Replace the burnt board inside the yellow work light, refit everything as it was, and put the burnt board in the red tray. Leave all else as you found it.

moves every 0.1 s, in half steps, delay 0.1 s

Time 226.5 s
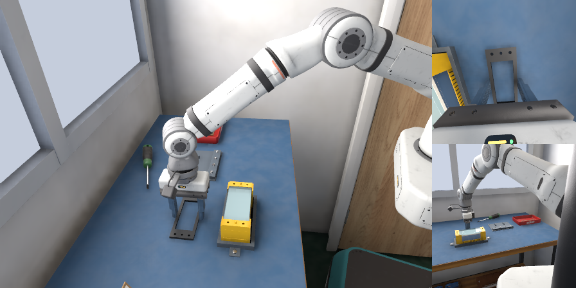C532 R478640390499600500401499515057e558537402

hold
R500500500500500498495
hold
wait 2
R502484500
R508464499
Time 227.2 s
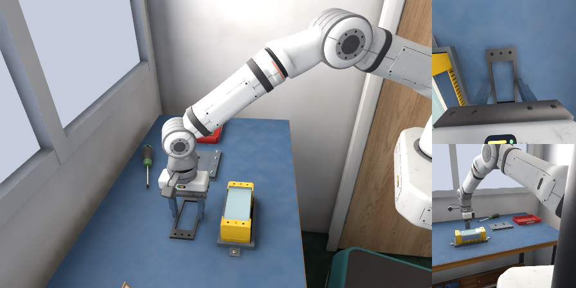C532 R478640390500600500401500515057e558537402

R529428495
R558406491
R587410486
R606438485
R608470483
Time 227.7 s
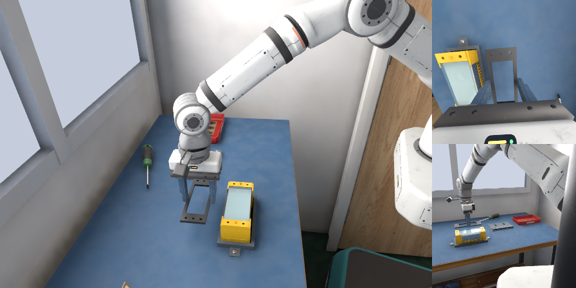C532 R491623388500600500401500515057e571515402

R598490485
R569506489
R539514494
R514514498
R504506499
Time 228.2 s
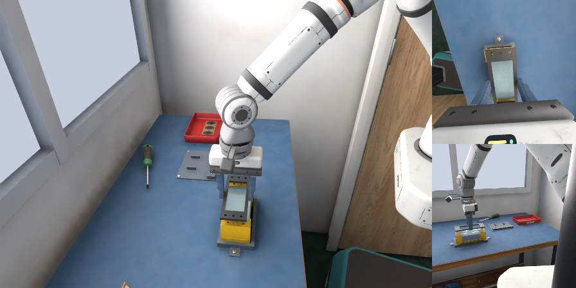C532 R509622385500600500401500515057e579506401

hold
hold
R500502500
R500504500
R500506500
R500508500
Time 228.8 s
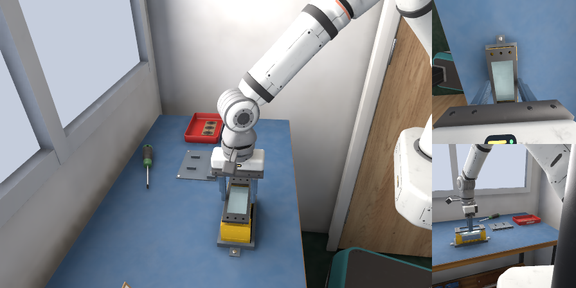C532 R509623385500600500401500515057e579506400

R500508500
R502508500
R502508500
R500510500
R500508500
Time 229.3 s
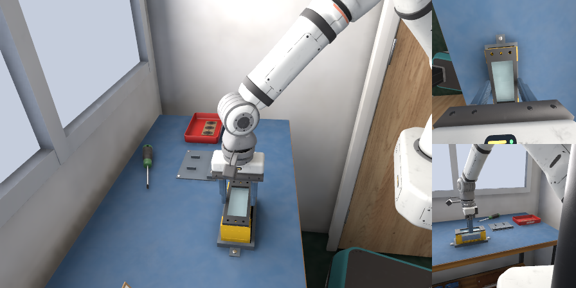C532 R509625385500600500401500515057e578507400

R500500500500500500500
hold
hold
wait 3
R500500500500500500513
hold
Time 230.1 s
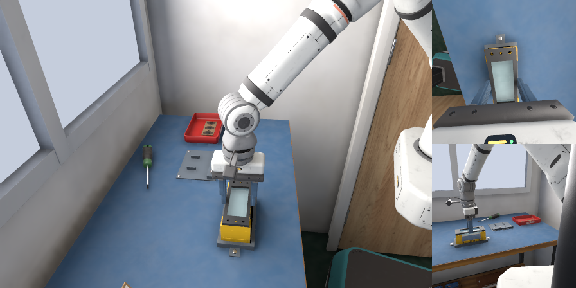C532 R509625385500600500401500515057e578507400

hold
hold
hold
hold
R499484504
R496472510500496500500
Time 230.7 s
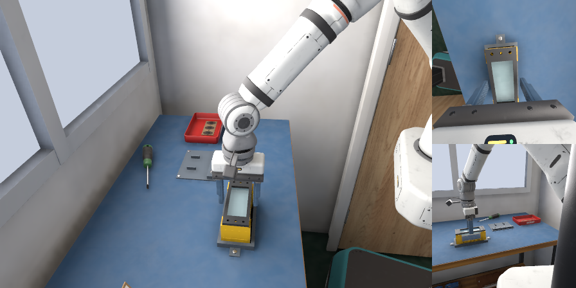C532 R509625385500600500401500515070e578507400

R487472530500490500500
R479486553500480500460
R470496576500474500460
R468500588500468500460
R465508594500466500460
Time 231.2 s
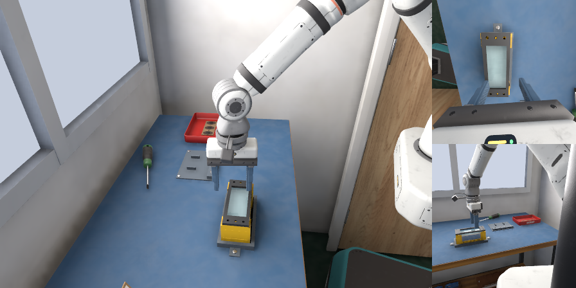C532 R504621397500600500400500500057e577507408

R464520596500466500463
R462538595500466500500
R465550594500468500500
R468552584500470500500
R474544571500474500500
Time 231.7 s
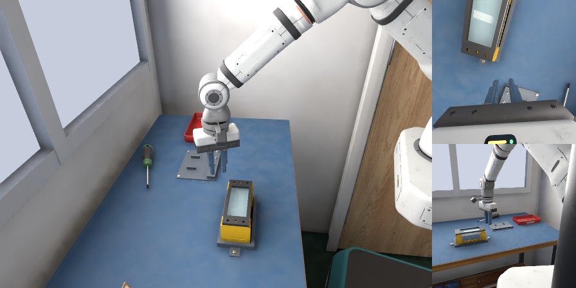C532 R495629421500600500404500471015e569516420

R482528546502482500500
R490514525502490500500
R496504510
hold
hold
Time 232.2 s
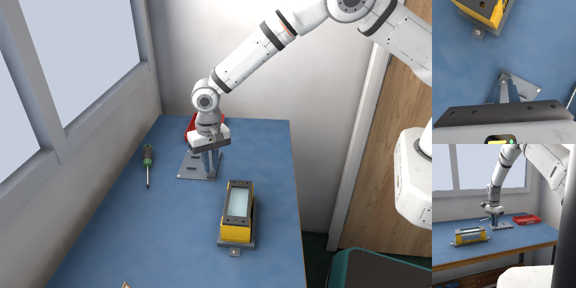C532 R492634429500600500408500460015e566521423

hold
hold
R500506500
R500512500
R500514500
R500510500
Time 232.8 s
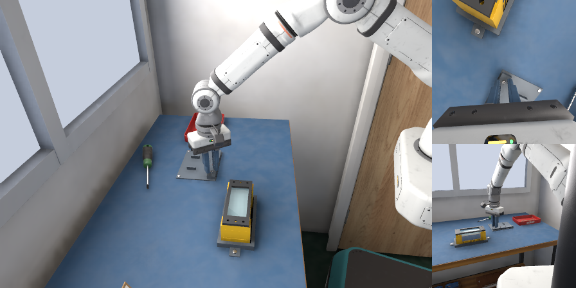C532 R492636429500600500408501460015e565522423

hold
hold
R500498500500500502485
hold
hold
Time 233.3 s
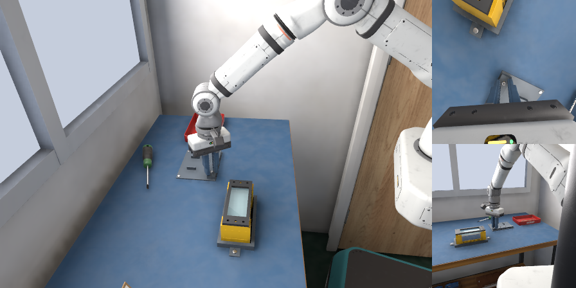C532 R492637429500600500408500460015e565522423

hold
hold
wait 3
R500494500
R500484500
R500464500
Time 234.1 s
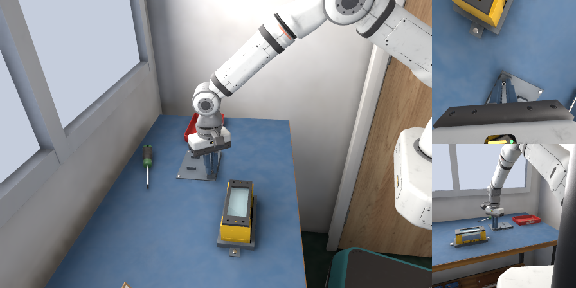C532 R492636430500600500408500460008e566521423

R503448496500498498500
R510434485500486498500
R523434471500470500500
R545446448500446500500
R560464429498426500500
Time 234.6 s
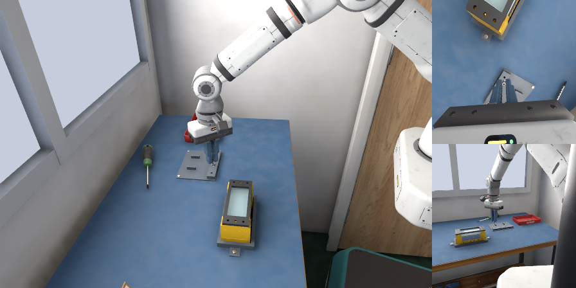C532 R495622426500600500415500448008e573511420

R568484416498414498500
R570496416498412498500
R567502422500416498500
R558500430500426500500
R540500452498448500500
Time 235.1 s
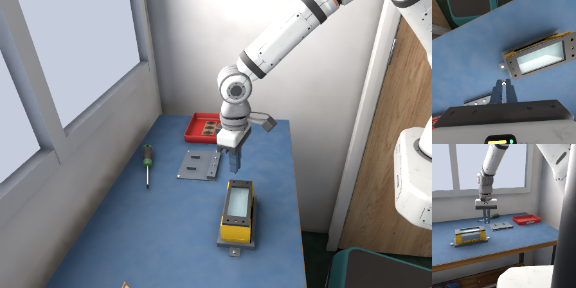C532 R511619406500600501471501404008e583501410

R523500473498472500500
R508500491498488500500
hold
R500500500500500500500
hold
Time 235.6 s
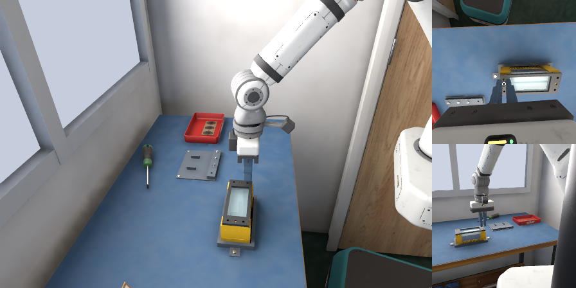C532 R516619400500600500490500400008e585500409

hold
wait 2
R500502500
R500504500
R500506500
R500508500
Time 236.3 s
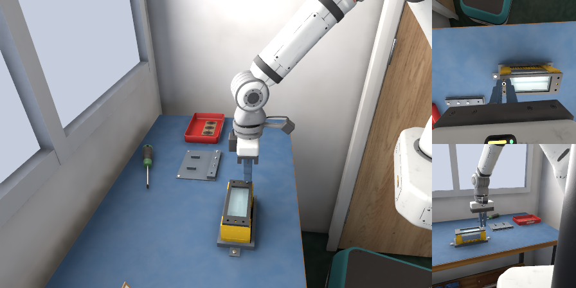C532 R516620401500600500490500401008e584500409

R500508500
R500510500
R500508500
R502510500
R502508500
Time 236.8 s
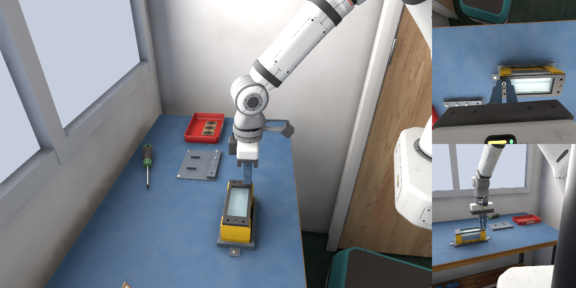C532 R516623401500600500490500401008e583501409

R500510500
R500500500
hold
hold
hold
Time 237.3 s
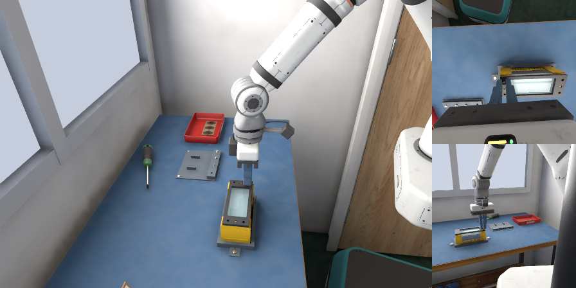C532 R516623401500600500490500401008e583501408

hold
hold
R500500500500550500500
R500502500500600500500
R500502500500628500500
R500502500502628500500
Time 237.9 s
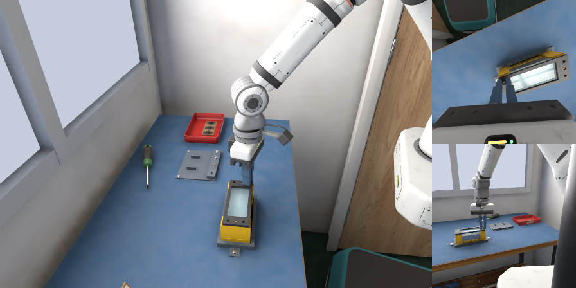C532 R516623401500600500439500420008e583501409

R500502500502628500500
R500502500502628500500
R498502500500630500500
R498502500500630500500
R498502500502630502500
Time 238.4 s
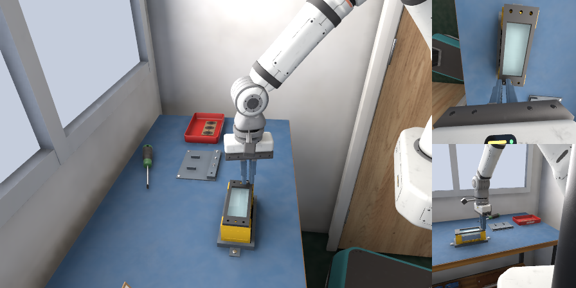C532 R516623401500600500402501520008e583501409

R498502500502628502500
R498502500502628500500
R498502500500628500500
R498502500502630502500
R498502500502630502500
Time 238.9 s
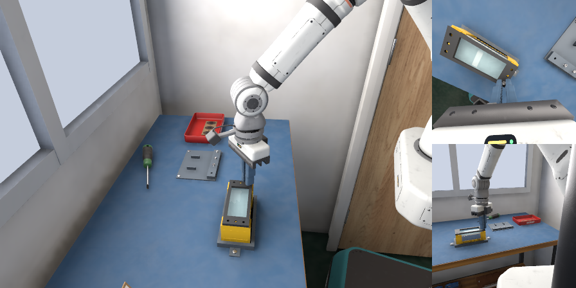C532 R516623401500600500475500597008e583501408

R498502500502630502500
R498502500500628500500
R498502502500628502500
R498502502502628502500
R498502502502630500500
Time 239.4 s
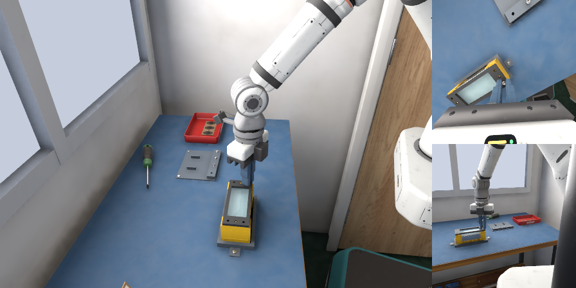C532 R516623400500600500577500564008e583501408

R498502502502630500500
R500502502502630502500
R500502502502628502500
R500502502502628500500
R500502502500630500500
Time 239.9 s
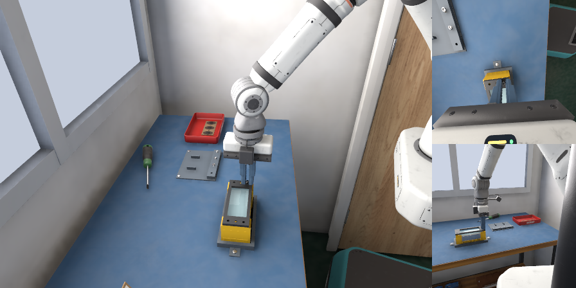C532 R516623400500600500591500459008e583501408

R500502502502630500500
R500502502502612500510
R500502502502528500507
R502502502500438500500
R502502502500384500500
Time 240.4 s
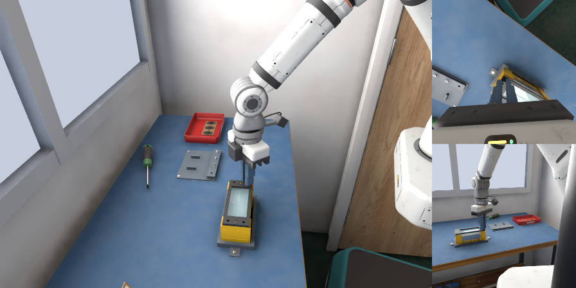C532 R516623400500600500561500421008e583501408

R502502502500370500500
R500502502500368500500
R500502502500368498500
R500500500498368498500
R500500498498370500500
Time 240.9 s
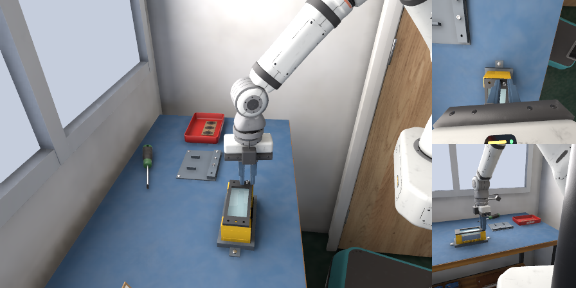C532 R516623401500600500598500521015e583501408

R500500500498372500500
R500500500500372500500
R500498500500370500500
R502498500500370500500
R502500500500370500500
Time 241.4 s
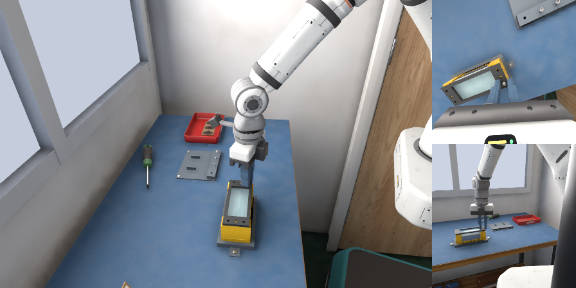C532 R516623401500600500523500597015e583501408

R500500500500372498500
R500500500498372498500
R500500500498372498500
R500500500498370500500
R500500500500370500500
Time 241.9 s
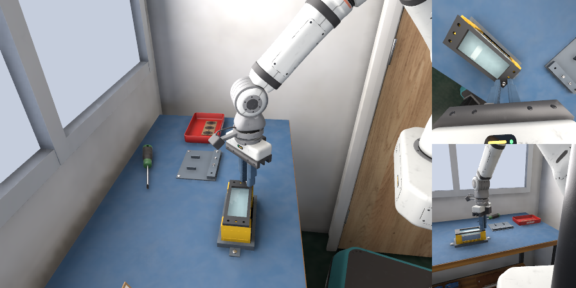C532 R516623401500600500423500563015e582502409

R500500500500370500500
R500500500500372500500
R500498500498372500500
R500498500498380500500
R502500500500420500500
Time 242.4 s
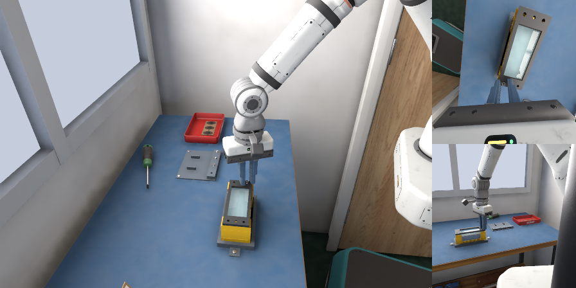C532 R516623401500600500409500459015e583501409

R500500500500466500500
hold
hold
hold
R502498500500550500485
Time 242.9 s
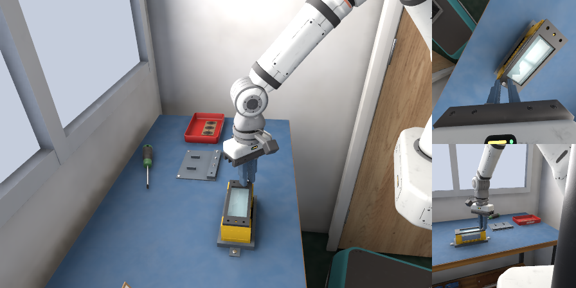C532 R515623401500600500416500446015e583501409

R502496500502600500500
R500496500502628500500
R500498498502628500500
R498498500500630502500
R500498500500630502500
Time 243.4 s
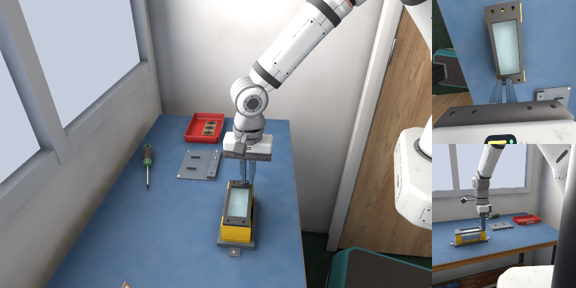C532 R516623401500600500409500541008e583501408

R500498500500630502500
R500498500502628500500
R498498500502628500500
R498498500500628500500
R498500500500630502500
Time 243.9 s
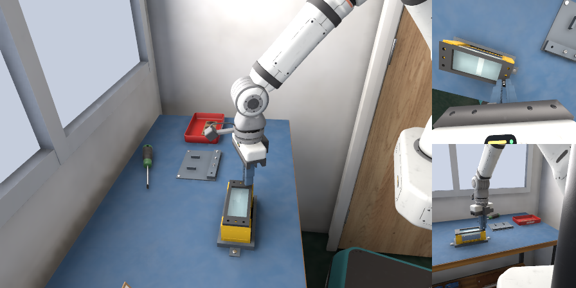C532 R516623401500600500497500600008e583501408

R500500500502630502500
R500500500502630500500
R498500500500628500500
R498500502500628502500
R500500502502628502500
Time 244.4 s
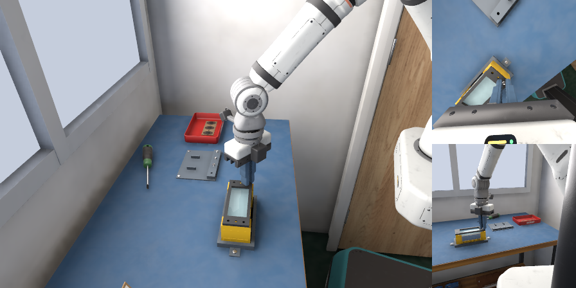C532 R516623400500600500589500546008e583501408

R500500502502630500500
R500500502502630500500
R500500502502630500500
R500500502502628502500
R500500502502628502500
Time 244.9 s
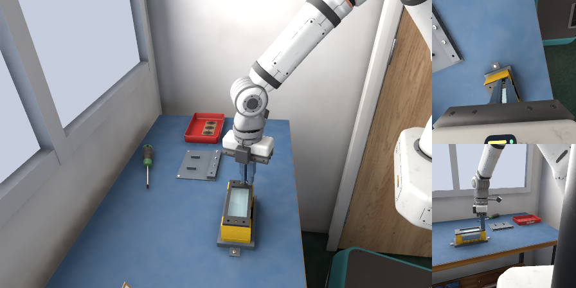C532 R516623401500600500580500439008e583501409

R500500500502612500510
R500500500500530500507
R500500500500438500500
R502498500500384500500
R502498500500372500500
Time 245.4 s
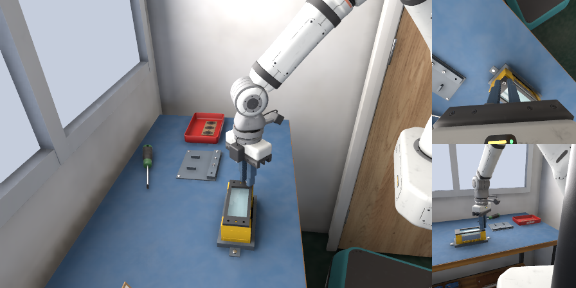C532 R516623401500600500577500437015e583501408

R500500500498370500500
R500500500498370500500
R500500500500372500500
R500500500500372500500
R500500500500370498500
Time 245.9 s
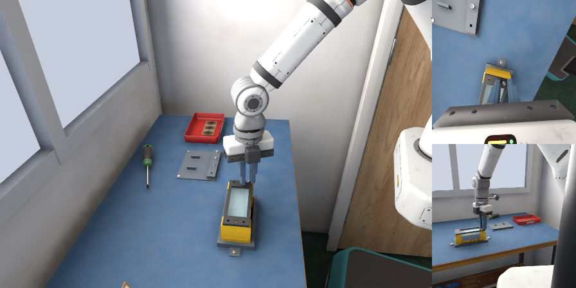C532 R516623401500600500591500542015e583501408

R500500500500370498500
R500498500498372500500
R502498500498372500500
R500500500500370500500
R500500500500370500500
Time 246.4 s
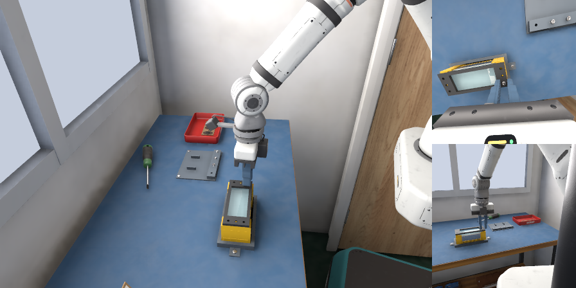C532 R516623401500600500501500600015e583501409

R500500500500372498500
R500498500500372498500
R500500500500370500500
R500500500498370500500
R502500500498372500500
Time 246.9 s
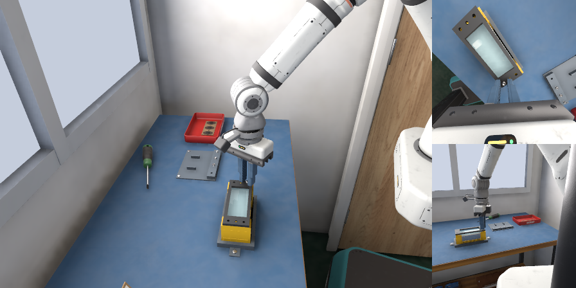C532 R516623401500600500410500544015e583501409

R500500500500372500500
R500500500500370500500
R500498500500370498500
R500500500498372498500
R500500500498372500500
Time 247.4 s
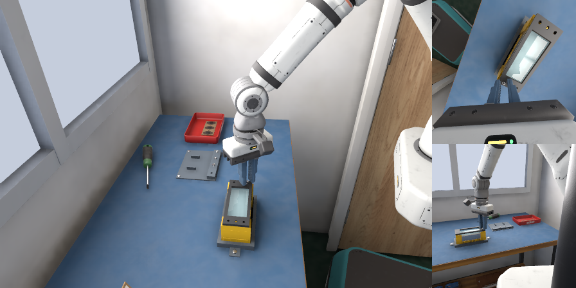C532 R516623401500600500421500438015e583501408

R500500500498370500500
R502498500500378500500
R500500500500420500500
R500500500
hold
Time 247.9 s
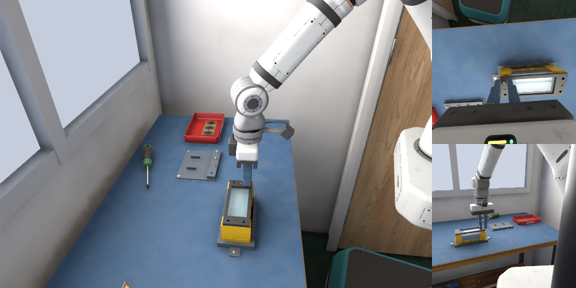C532 R516623401500600500490500401015e583501408

R500500500500500500500
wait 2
R502498500500550500486
R502498500500600500500
R500500500500628500500
R500500500502628500500
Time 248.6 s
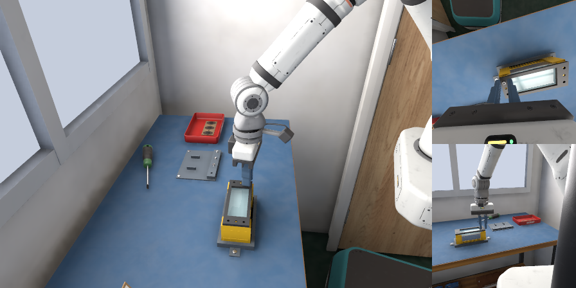C532 R516623401500600500449500414010e583501409

R500500500502628500500
R500500500502630500500
R500500500502630502500
R500500500502630502500
R500500500500628500500
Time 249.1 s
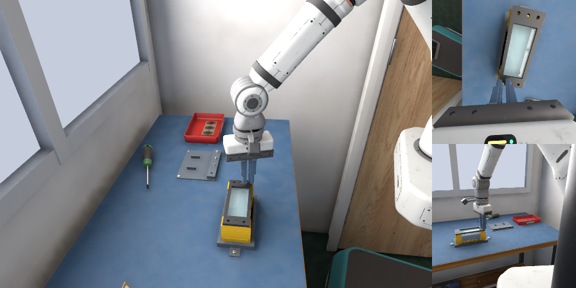C532 R516623401500600500400500509007e583501408

R500500500500628500500
R500500500500630500500
R500500500502630500500
R500500500502630500500
R500500500502628500500
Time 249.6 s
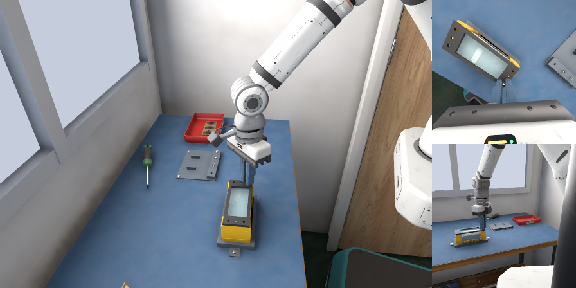C532 R516623401500600500465500594007e583501408

R500500500500628502500
R500500500500628502500
R500500500502630500500
R500500500502630500500
R500500500502630500500
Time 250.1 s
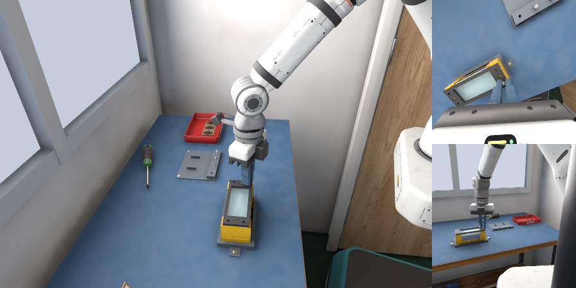C532 R516623401500600500569499572007e583501408

R500500500500628502500
R500500500500628502500
R500500500502630502500
R500500500502630500500
R500500500500628500500
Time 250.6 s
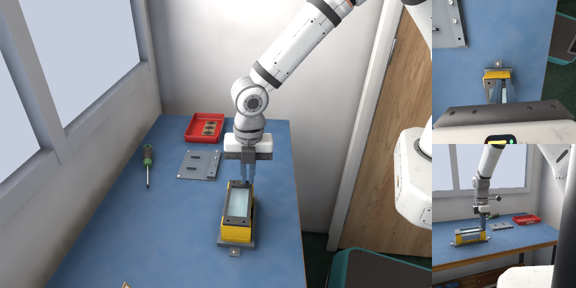C532 R516623401500600500595500469007e583501408

R500500500500628500500
R500500500502614500510
R500500500502530500508
R500500500500438500500
R500500500498382500500
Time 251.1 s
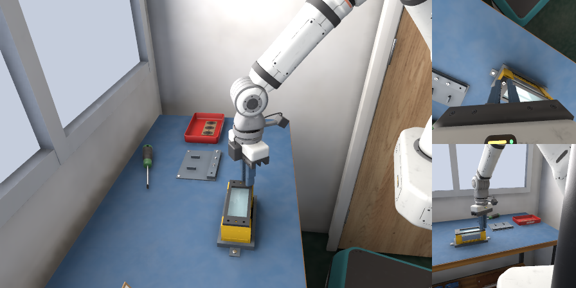C532 R516623401500600500553500415015e583501408

R500500500498372500500
R500500500498370500500
R500500500500370500500
R500500500500370500500
R500500500498372500500
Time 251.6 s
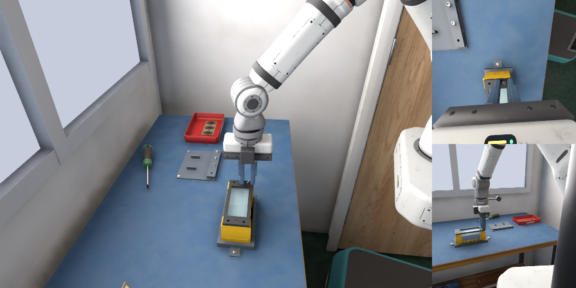C532 R516623401500600500599500510015e583501408

R500498500498372498500
R500498500500372498500
R500500500500370500500
R502500500498370500500
R502500500498370500500
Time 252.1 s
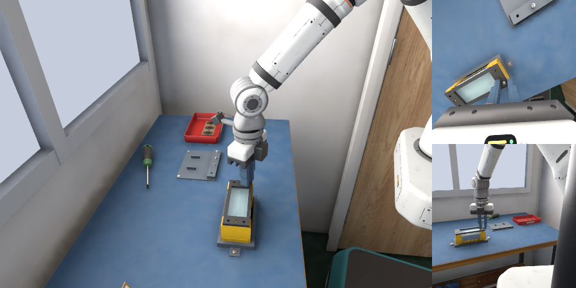C532 R515623401500600500534500594015e583501409

R500500500500372500500
R500500500500372500500
R500498500500372498500
R500498500500370498500
R500500500498370500500
